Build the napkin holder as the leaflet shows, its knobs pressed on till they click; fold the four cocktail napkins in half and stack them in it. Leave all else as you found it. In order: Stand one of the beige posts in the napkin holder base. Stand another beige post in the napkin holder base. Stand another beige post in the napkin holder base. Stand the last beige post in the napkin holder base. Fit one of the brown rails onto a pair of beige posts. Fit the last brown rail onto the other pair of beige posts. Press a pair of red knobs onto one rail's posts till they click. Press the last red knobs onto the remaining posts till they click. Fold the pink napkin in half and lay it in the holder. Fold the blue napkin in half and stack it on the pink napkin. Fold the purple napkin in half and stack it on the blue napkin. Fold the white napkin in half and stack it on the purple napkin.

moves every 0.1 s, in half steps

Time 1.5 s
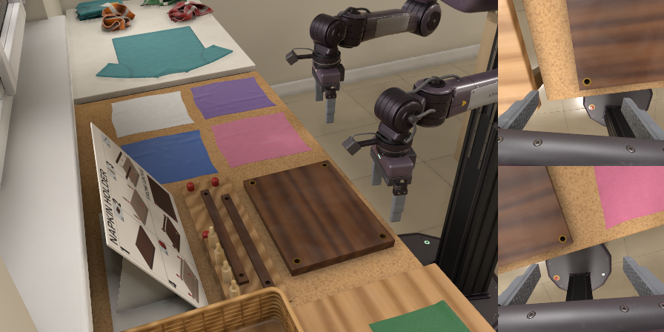C535 R544658538500600500490500599110e616617591 L565666452500600500490500599110e649613487

R502498502 L502498502
B504500505
B514502517
B527503531
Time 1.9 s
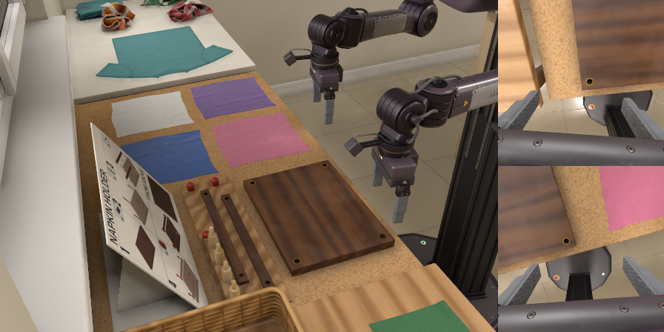C535 R541658535500600500486500599110e612617590 L565665449500600500486500599110e647613487

B537505542
R490504496 B542506548
B541506548
B535504542
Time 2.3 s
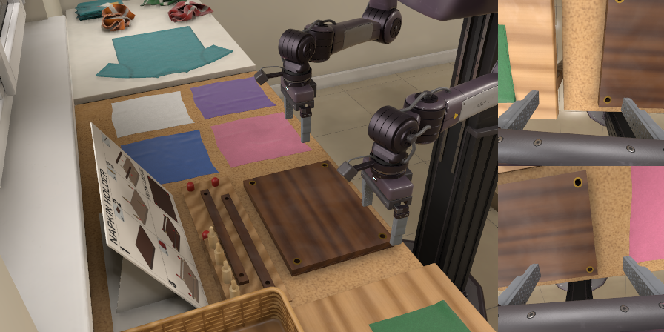C535 R524659517501600500474500597110e588617581 L559666436501600500474500597110e637613484

B525503530
B512502515
hold
hold
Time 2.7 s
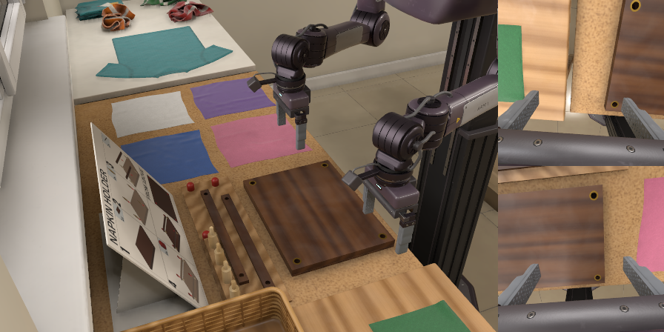C535 R520658509500600500468500595110e579617578 L560665430500600500468500595110e634612483

hold
hold
hold
hold
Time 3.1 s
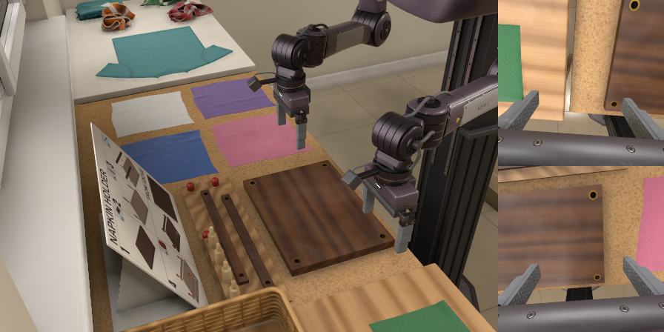C535 R520659510500600500468500595110e579617577 L559666430500600500468500595110e633613483

hold
hold
L504498502
hold
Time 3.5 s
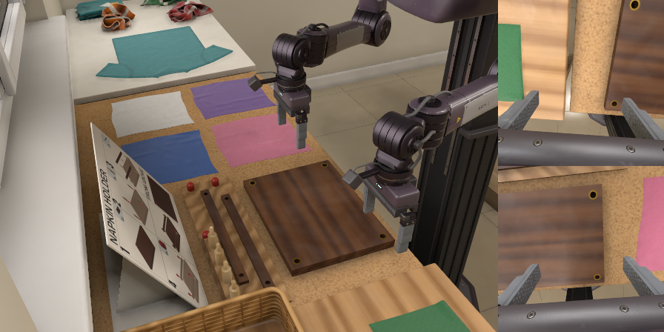C535 R520658510500600500468500595110e579617577 L560665430500600500468500595110e633613483

hold
Le506502484
hold
Le509500478
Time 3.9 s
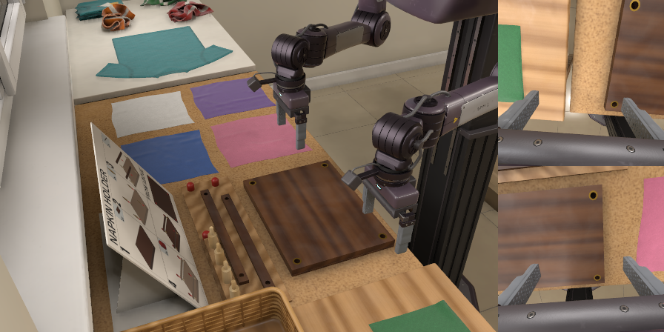C535 R520658510500600500468500595110e579617577 L559666430500600500469500595110e634613481

Le507500472
Le505502474
R502500510500504500500 L488498502500502500500
R501498520500508500500 L474498499
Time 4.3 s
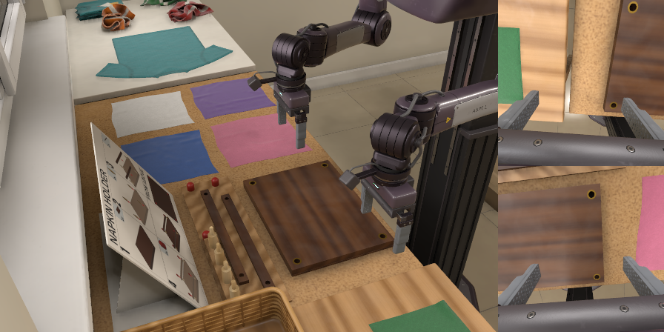C535 R520658511500600500470500596110e579617578 L558665430500600500469500595110e635613476

R501498534500514500500 L456498497500504500500
R501500548500518500500 L440498496500508500500
R502500558500524500500 L426500496500508500500
R502500566500528500500 L416500496498510500500
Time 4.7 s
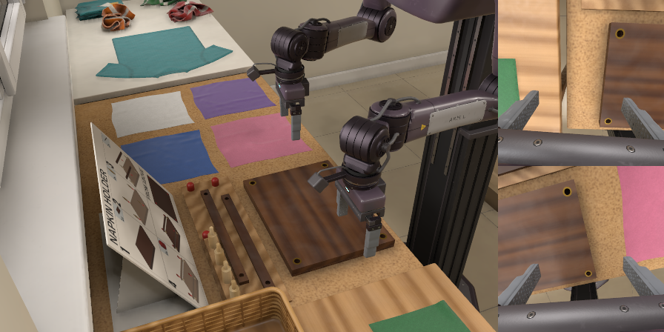C535 R520658522500600500486500599110e584616583 L543666429501600500474500597110e625616469

R502500568500528500500 L414498496498510500500
R502498568500528500500 L416496496500510502500
R504498568500528500500 L418496496500510502500
R504500570500528500500 L422498498500510502492
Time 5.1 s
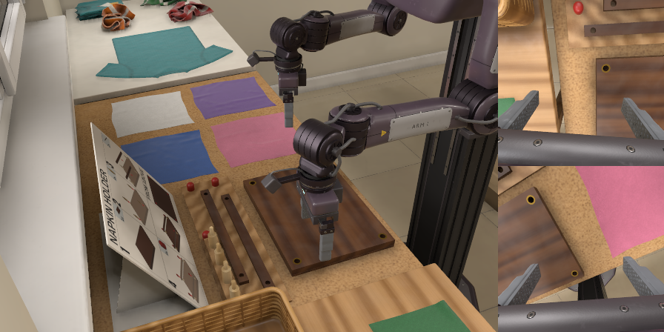C535 R520658537501600500508500600110e592614589 L524666427501600500482500598110e608616463

R502500570500528500500 L424498498
R502500568502528500500 L426496502500500502480
R504500566502528500500 L428490510500496500500
R502498568500528502500 L427486518500494500467
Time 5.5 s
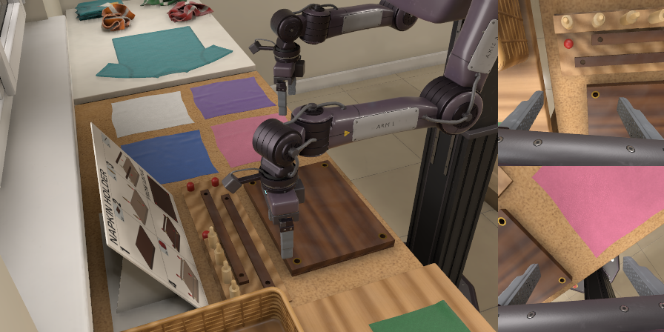C535 R520658550501600500527500596110e601612591 L509665428501600500482500598098e592613460

R502498568500528502500 L429480528500492502500
R504500568502528500500 L429476536500492502482e430470500
R504500568502530500500 L431470542500492502500e426464504
R502500568500530500500 L431466550500492500488e428462510
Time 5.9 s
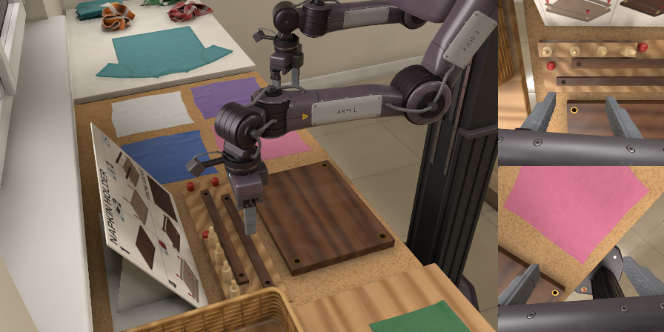C535 R521658568500600500551500586110e608609588 L491659437500600500475500597059e577607460

R502500568500528500500 L432464556500492500500e430458516
R504498566502528500500 L436462558500494502491e431452522
R504498560502524500500 L444462556500494502500
R503500552500522500500 L455466551500494500496
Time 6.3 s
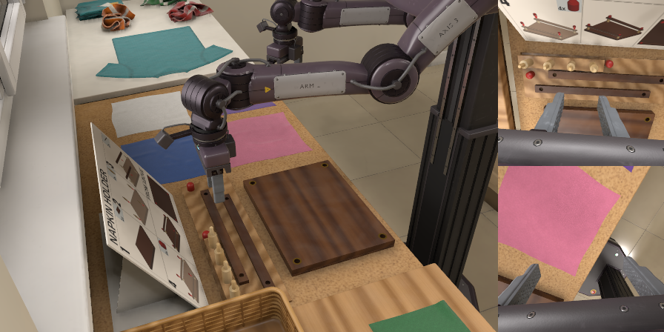C535 R521658582500600500567500574110e611609581 L476651449500600500470500595040e563598464

R503500538500518500500 L467474539500496500500
R503498526502512500500 L477482527
R502498514 L490490514500498500500
R502498504
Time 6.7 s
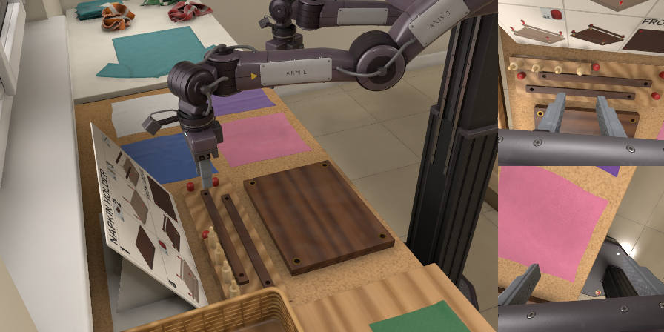C535 R521658587500600500572500569110e610609578 L472648455501600500468500595040e558592467

hold
L504498498
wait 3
L506496498
R504498498
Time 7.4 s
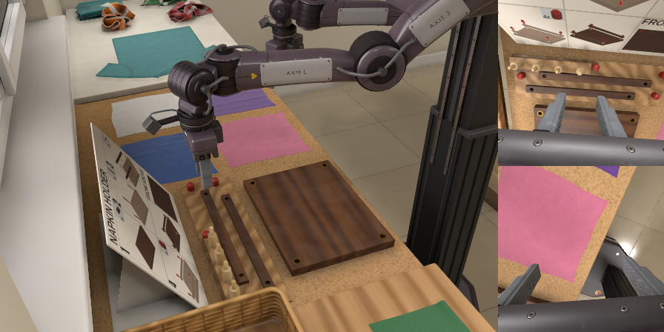C535 R521658587500600500572500569110e610609579 L472648455501600500468500595040e558593467

hold
R502498500
hold
R502500500 L502500500
R502510500e496512498 L504510500e498508502
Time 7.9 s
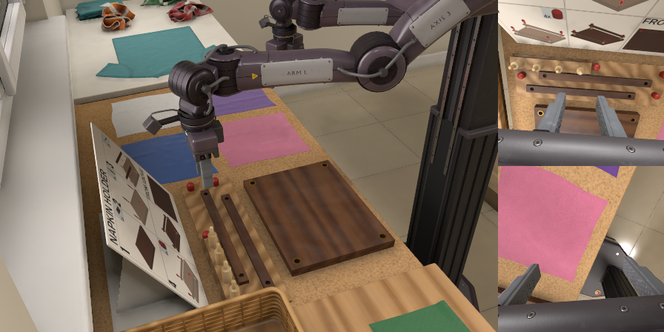C535 R521658587500600500572500569110e610609578 L472648454501600500468500595040e558593467

R502524498e496528498 L504522500e498524500
R504536498e496540500 L504536498e498534502
R502546500e496542500 L502546498e496538504
R502548500e496542498 L502548500e496536504
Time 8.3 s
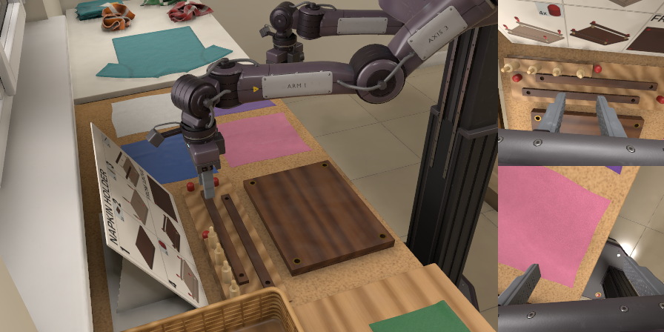C535 R521667587500600500572500569110e610617578 L472656454501600500468500595040e558600467

R502542500e496542500 L502542500e498536502
R504538500e496540504 L504536498e498536502
R504536500e496540504 L504536498e498536502
R502536498e496542504 L504536500e496536502
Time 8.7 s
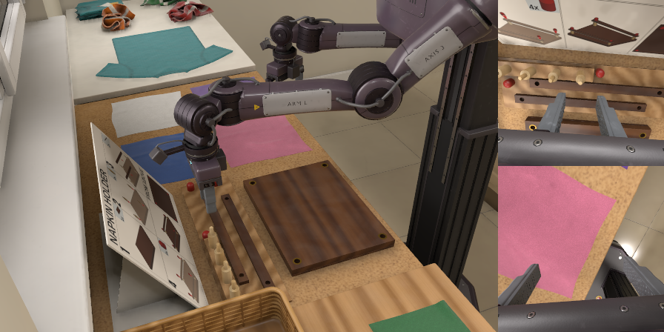C535 R521675587500600500572500569110e610625577 L472665454501600500468500595040e558609467

R502538498e496542502 L504538498e496538502
R502538500e496542502 L502538500e498538500
R502536500e496542504 L502536500e498536500
R502534500e496542506 L504532498e496536500
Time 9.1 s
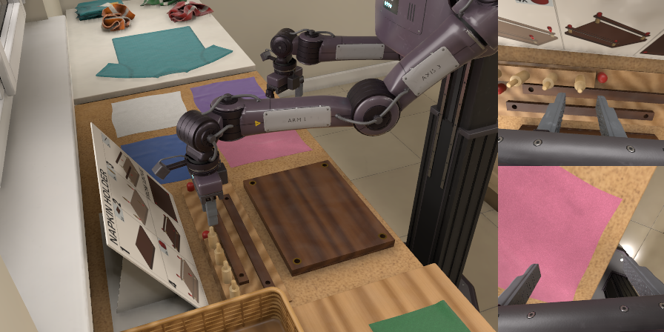C535 R521685587500600500572500569110e610634577 L472675454501600500468500595040e558618467

R502524500e496540508 L504522498e496534498
Re496522506 L502510500
R502500498 L502500500
hold
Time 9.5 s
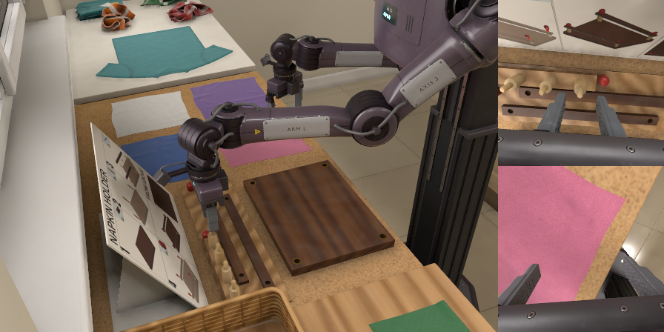C535 R521688587500600500572500569110e610639578 L472678454500600500468500595040e558623467

hold
hold
R502500500 L502510498
L502520498
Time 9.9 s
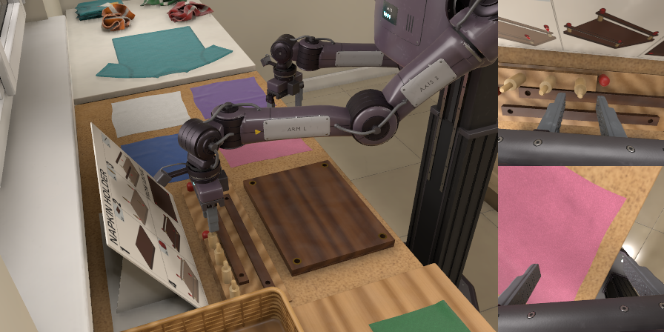C535 R521688587500600500572500569110e610639578 L472679454501600500468500595040e558622467

L500532498
L502544498500500502497
L502548498
L502546498
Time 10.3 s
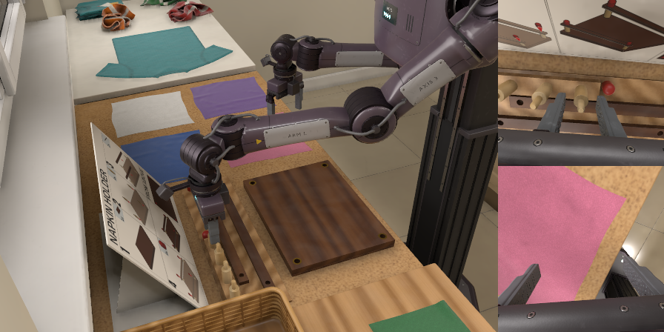C535 R521688587500600500572500569110e610639578 L472688454500600500468500595040e557622469

L502534500500500500496
L504522500
L504508500
hold
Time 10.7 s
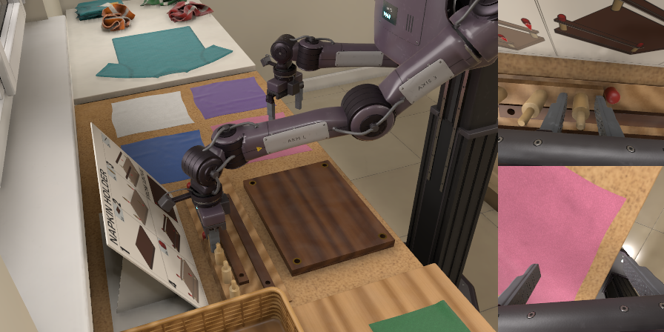C535 R521688587500600500572500569110e610639578 L472694454501600500468500595036e557621470

hold
L502500500500500500464
hold
hold
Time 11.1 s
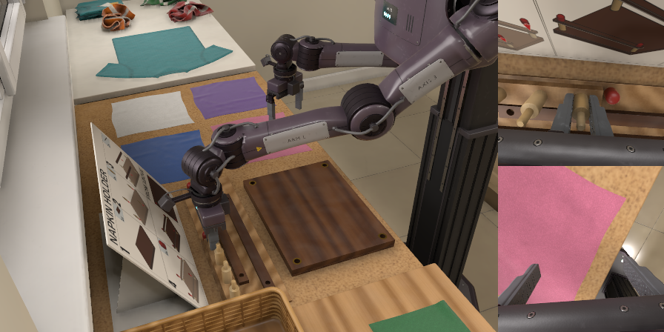C535 R521688587500600500572500569110e610639578 L472694454501600500468500595019e556621470

L504498498
hold
hold
L504498500
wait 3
L502498498e504504494
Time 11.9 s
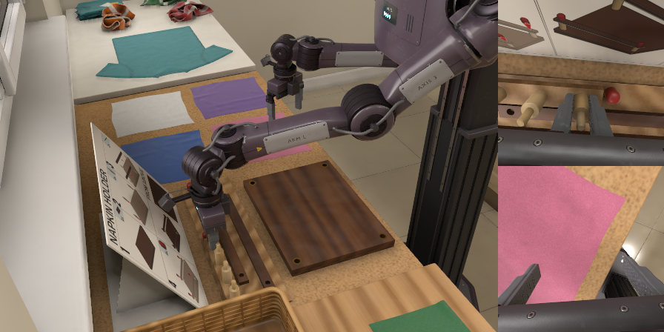C535 R521688587500600500572500569110e610639578 L472694454501600500468500595019e557621470

Le512514488
Le514514484
hold
Le508506486
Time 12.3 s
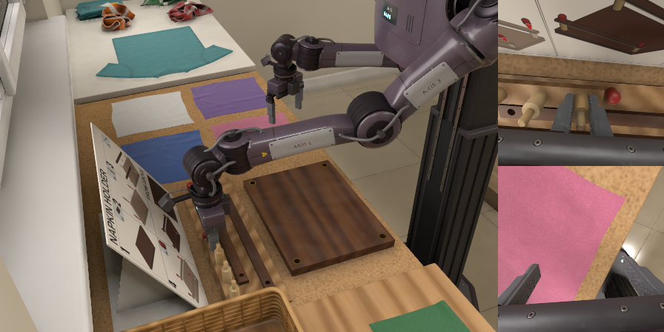C535 R521688587500600500572500569110e610639578 L472694454501600500468500595019e559624467

hold
Le506504484
L502496500
L504494498
